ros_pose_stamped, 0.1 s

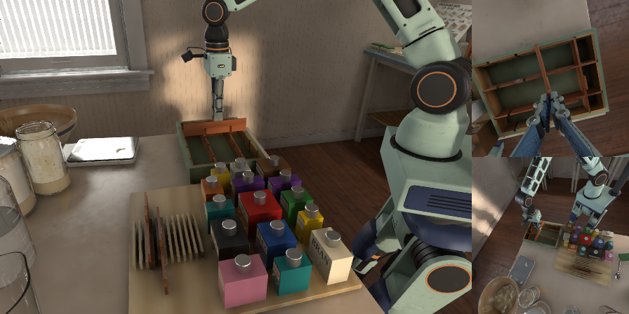R 565 -98 119, 0 0 -100, 50 -87 0, 4. Base. Camera 291 762 480, 21 -85 -49, -97 -25 2
pose: {position: {x: 0.5649, y: -0.0976, z: 0.1190}, orientation: {x: 0.966, y: 0.260, z: -0.001, w: 0.001}}
gripper: {position: 0.0038}
base: {forward: 0.0000, left: 0.0000, turn_left: 0.000}

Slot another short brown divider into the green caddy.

pose: {position: {x: 0.5649, y: -0.0976, z: 0.1170}, orientation: {x: 0.966, y: 0.260, z: -0.001, w: 0.001}}
gripper: {position: 0.0000}
